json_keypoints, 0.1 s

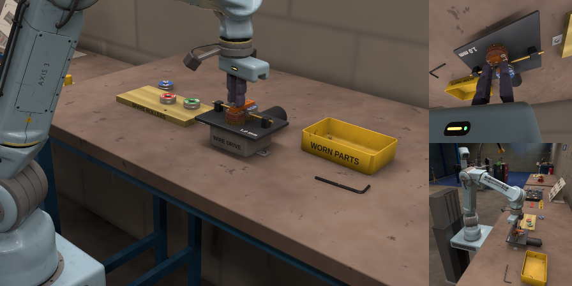R 469 -181 112, 1 0 -100, 18 98 0, 15. Camera -308 -804 478, 68 59 -43, 66 -75 2
{"arm": {"points": [467.0, -180.7, 232.1, 465.6, -198.0, 112.2, 471.7, -164.0, 112.2]}}

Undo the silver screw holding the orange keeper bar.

{"arm": {"points": [470.8, -182.1, 232.2, 462.1, -196.1, 112.0, 482.2, -168.0, 112.3]}}
